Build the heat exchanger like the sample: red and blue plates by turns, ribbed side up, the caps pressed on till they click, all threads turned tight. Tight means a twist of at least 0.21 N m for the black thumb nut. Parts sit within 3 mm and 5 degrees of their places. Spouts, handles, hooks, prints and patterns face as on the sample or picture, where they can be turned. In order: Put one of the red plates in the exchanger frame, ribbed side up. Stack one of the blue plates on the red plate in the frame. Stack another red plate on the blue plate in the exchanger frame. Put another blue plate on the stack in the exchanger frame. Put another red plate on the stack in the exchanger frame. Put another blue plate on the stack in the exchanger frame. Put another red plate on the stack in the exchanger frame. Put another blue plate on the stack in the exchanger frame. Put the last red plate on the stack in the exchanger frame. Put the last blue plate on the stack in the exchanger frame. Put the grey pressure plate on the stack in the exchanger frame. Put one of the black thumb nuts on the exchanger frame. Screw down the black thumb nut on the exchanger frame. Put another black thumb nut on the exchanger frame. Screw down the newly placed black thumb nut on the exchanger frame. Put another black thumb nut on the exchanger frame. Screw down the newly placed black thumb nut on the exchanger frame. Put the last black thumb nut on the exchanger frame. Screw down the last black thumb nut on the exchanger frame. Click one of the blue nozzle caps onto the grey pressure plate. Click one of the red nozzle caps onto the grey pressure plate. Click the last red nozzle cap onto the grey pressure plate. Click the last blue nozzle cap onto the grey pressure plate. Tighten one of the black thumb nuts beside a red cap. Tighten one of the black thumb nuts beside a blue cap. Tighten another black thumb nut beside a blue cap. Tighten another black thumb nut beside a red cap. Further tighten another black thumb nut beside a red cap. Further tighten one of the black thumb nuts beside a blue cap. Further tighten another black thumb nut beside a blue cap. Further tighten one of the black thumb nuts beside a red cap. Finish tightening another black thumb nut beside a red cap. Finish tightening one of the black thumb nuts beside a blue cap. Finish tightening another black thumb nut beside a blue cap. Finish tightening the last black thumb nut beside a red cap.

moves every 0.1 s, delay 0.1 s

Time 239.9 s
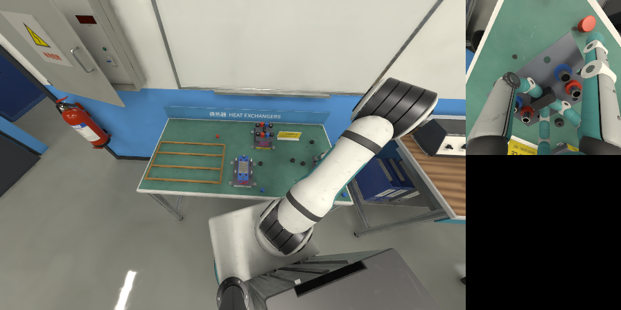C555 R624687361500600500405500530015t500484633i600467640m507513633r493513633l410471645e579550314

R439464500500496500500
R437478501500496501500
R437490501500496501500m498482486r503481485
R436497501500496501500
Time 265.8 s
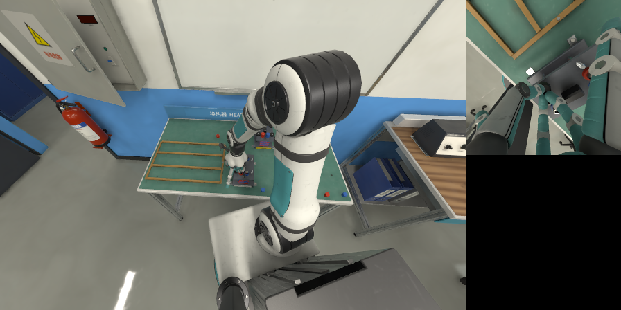C555 R504678355499600500600501491005t500490646i613463629m506509646r493509646l390465632e527532300

Rt500494503m500501501
Rt500494503m500500501r500501501
hold
R502503499t500493503
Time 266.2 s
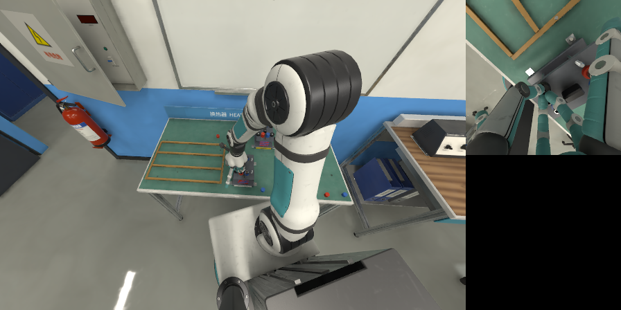C555 R504677355500600501599500490005t500489646i613463629m506509646r493508646l390465632e527532300

R502498499499499500500m501501500
R502497499500483500500
R502498499500463500500
R501499499500451500500t500503499
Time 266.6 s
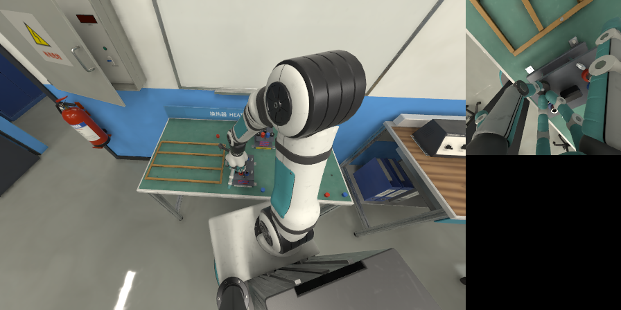C555 R505677354500600500600500508011t500483649i613463629m508509647r493509647l390465632e527532298

R501499500500448500500t500505498m499500500
R501499500500448500500
R501500499500449500500t500503498
R501500499500449500500
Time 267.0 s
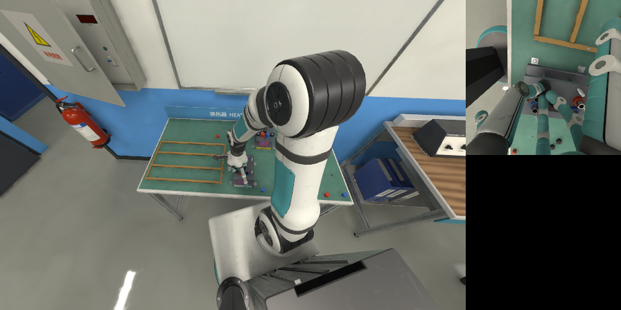C555 R505677354500600500566500575008t500487647i613463629m508510647r493509647l390465632e527531298

R501500500500448500500
R501499500500448500500
R501499499500448500500
R501500499500448500500
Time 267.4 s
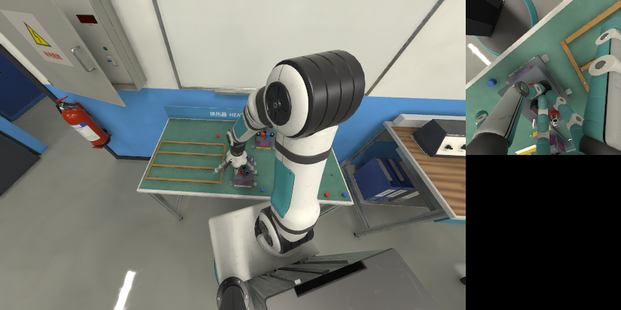C555 R505677354500600500495500600007t500489646i613463629m507509647r493509647l390465632e527532299

R501500500500448500500
R501499500500449500500
R501499499500449501500
R501500499500448501500
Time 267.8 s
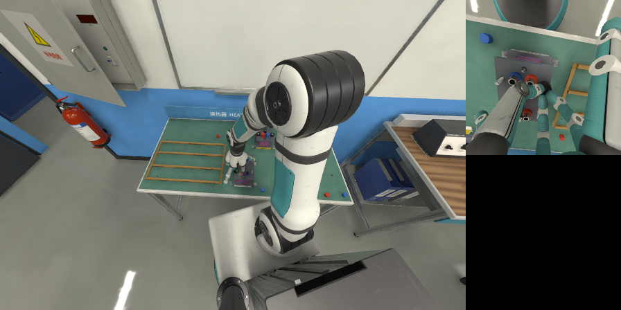C555 R505677354500600500426500567007t500489646i613463629m507509647r493509647l390465632e527532298

R502500500500448500500
R502500500500448500500
R501499499500448500500
R501499499501449500500
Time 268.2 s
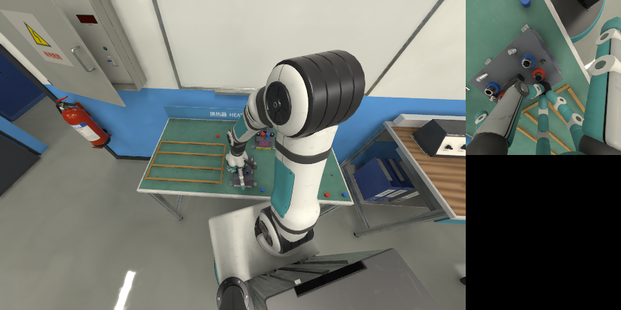C555 R505677354500600499400500496007t500489646i613463629m507509647r493509647l390465632e527532299

R501499499501449500500
R501500500500448500500
R501500500500448500500
R501500500500450500500
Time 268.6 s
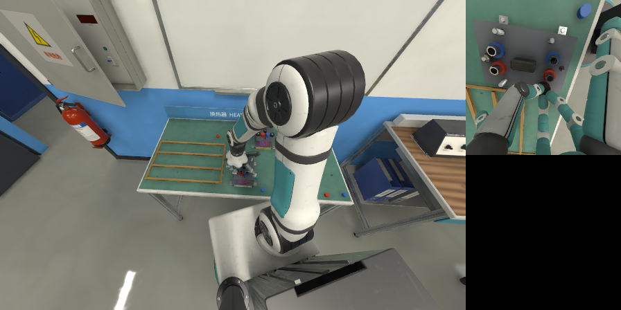C555 R505677354500600500432500427007t500489646i613463629m507509647r493509647l390465632e527532299

R501503499500466500500
R501508499
R501507499500515500500
R502507500500538500500r500501500
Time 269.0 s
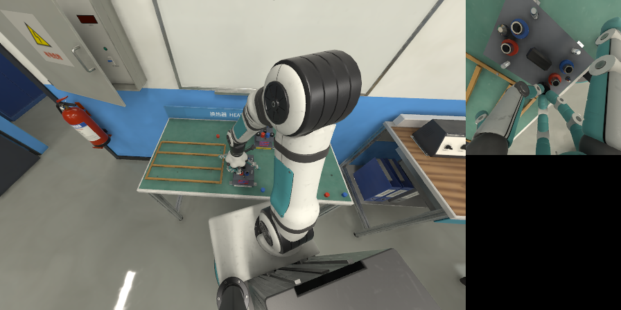C555 R505678354500600500463500407006t500489646i613463629m508509646r493508646l390465632e527532300

R502507500500550500500
R502507500500553500500r500502501
R502506500500553500500t500499501
R502506500500553500500m498501501
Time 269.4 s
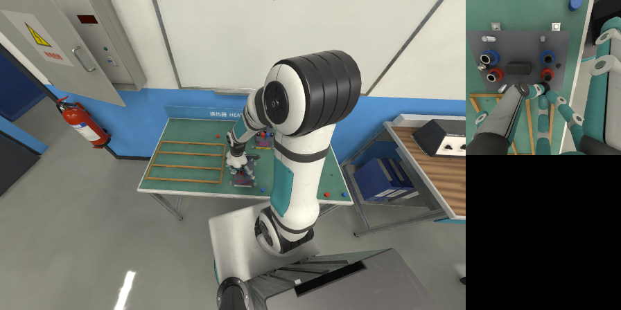C555 R505678354500600500411500454006t500489646i613463629m508509646r493509646l390465632e527532300

R502506500500553500500
R502507500500553500500
R502507500500553499500
R502507500499553499500t500498502m497502501
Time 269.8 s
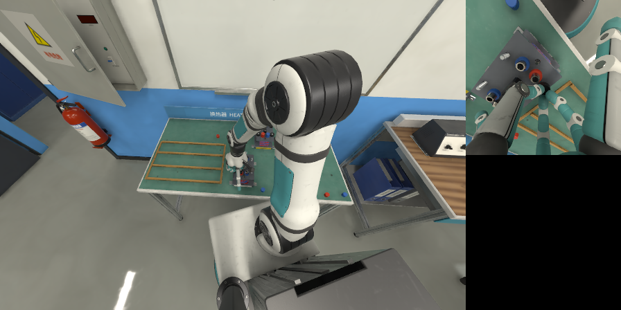C555 R505678354499600500404499530006t500489646i613463629m508509646r494509646l390465632e527532300

R503507500499553500500
R503507500500553500500
R503507500500553499500t500497501r499502501
R502507500500553499500m497503501
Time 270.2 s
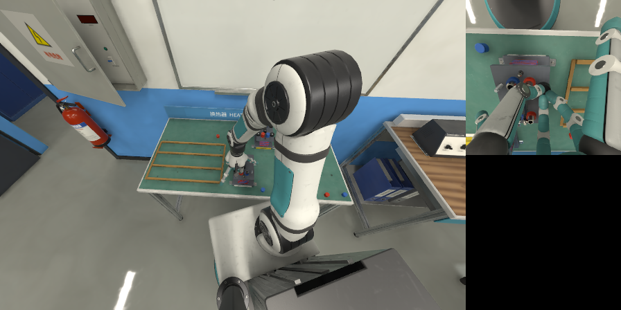C555 R505678354499600500452499588005t500490646i613463629m508508647r494509646l390465632e527532300

R503507500500553500500t500496502
R503507499499553500500r499501501
R503507499499553500500m496504501
R503507499500553500500t500496502
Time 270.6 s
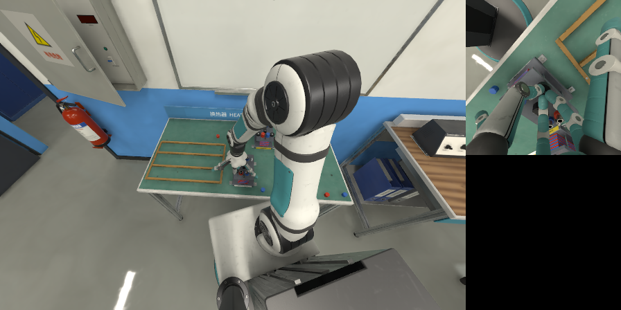C555 R504678355499600500528500596005t500489646i613463629m507508646r493509646l390465632e527532300

R503507499500553500500m496505501
R503507499499553500500
R503507499499553499500t500496502m496506501
R502507499500553499500
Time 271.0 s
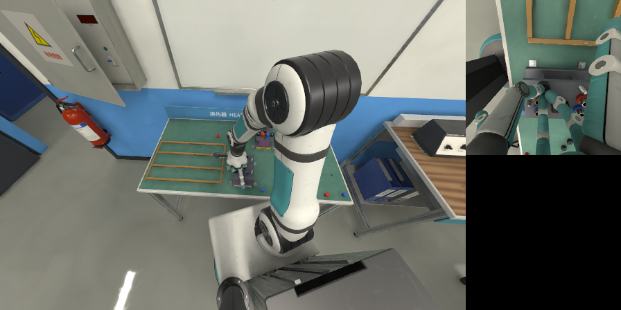C555 R505678355499600500587501549005t500489646i613463629m507507646r493508646l390465632e527532300

R502507498500553500500t500496502r500502501
R502507499500553500500m496507501
R502507499499553500500r500502501
R502507499499553500500m498504501r500503501
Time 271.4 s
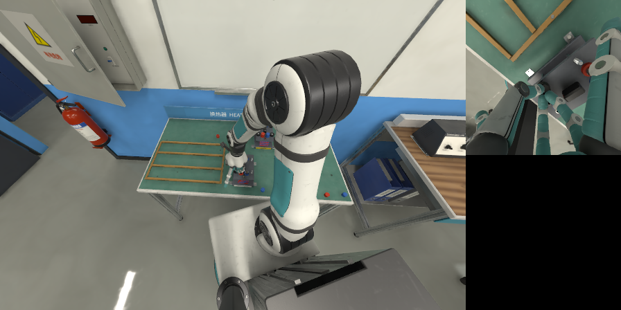C555 R504678355499600500597501474006t500489646i613463629m506509646r493509646l390465632e527532300

R502507499500553499500m500501501
R502507499500546499500t500495503m501501501r500503502
R502507499500527500500r500502502
Rr500501501
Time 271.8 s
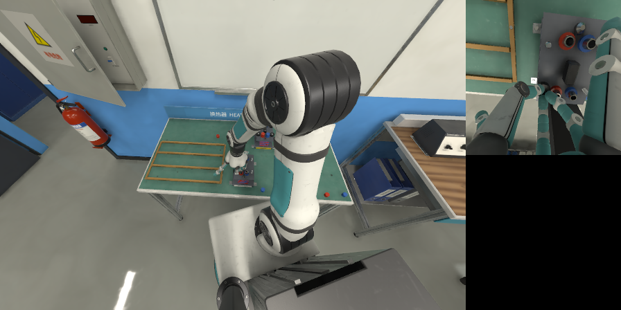C555 R505678355500600501558501419006t500489646i613463629m506509646r493509646l390465632e527532300

hold
R502507499499501500500
hold
Rt500494502m500501500
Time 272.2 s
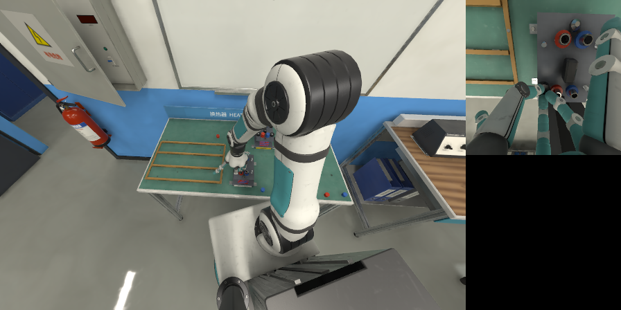C555 R505678354499600500556501417006t500489646i613463629m507509646r493509646l390465632e527532300

R502505499r500502501
R502500499
R502496500500495499500m500501501
R501497500500475500500t500496502
R501499499500457500500t500502500r500500499
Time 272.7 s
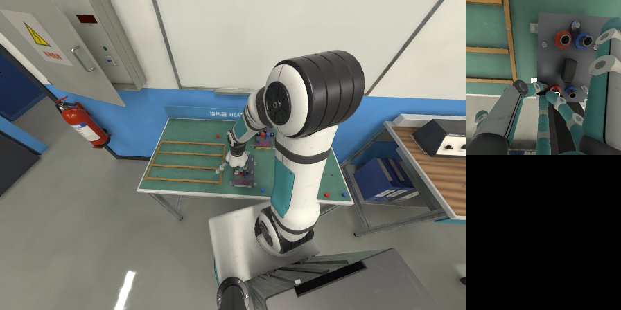C555 R505677354500600500562500422011t500484648i613463629m508510647r493510647l390465632e527532299

R502500499500450500500t500504499
R501499500500448500500t500504498
R501499500500448500500t500503499
R501500499500448500500
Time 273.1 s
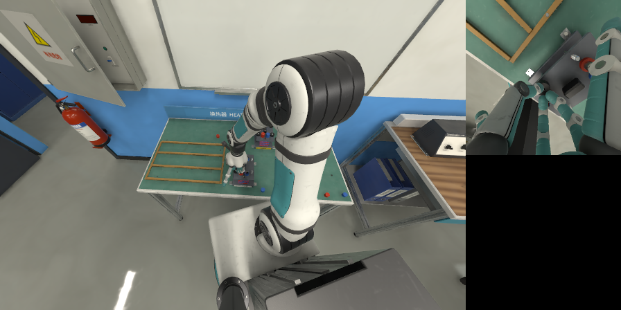C555 R505677354500600500599500485009t500487647i613463629m508509647r493510646l390465632e527532299

R501500499500449500500
R501499500500449500500
R501499500500448500500
R501500499500448500500
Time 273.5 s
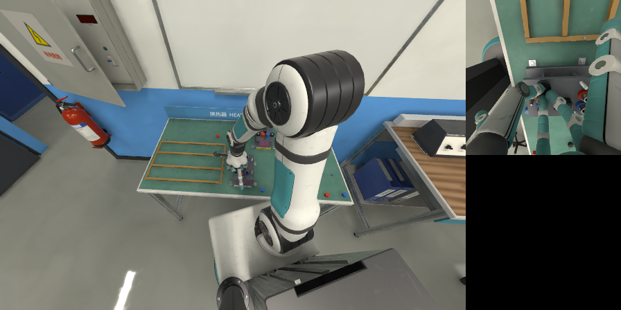C555 R505677354500600500581500559008t500489647i613463629m507509647r493510646l390465632e527532299

R501500499500448500500
R501500500500448500500
R501499500500449500500
R501499500500449500500
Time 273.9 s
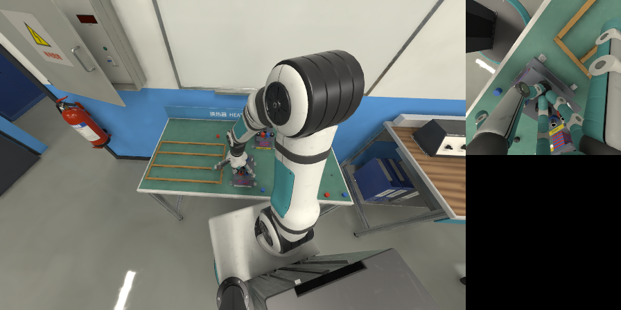C555 R505677354500600500516500599008t500489647i613463629m507509647r493510646l390465632e527532299

R502499499500448500500
R502500499500448500500
R501500499500448500500
R501500500500448500500
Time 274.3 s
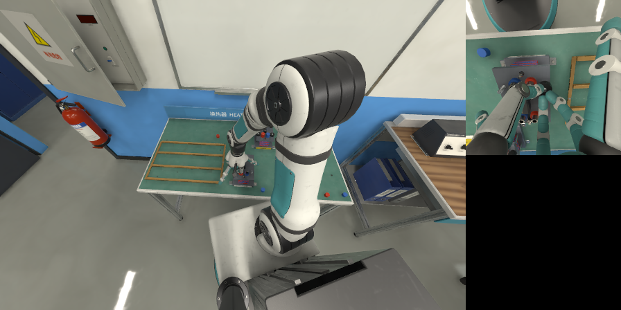C555 R505677354500600500443500582008t500489647i613463629m507509647r493510646l390465632e527532298

R501499500500449500500
R501499500500449500500
R501499499500448500500
R501500499500448500500
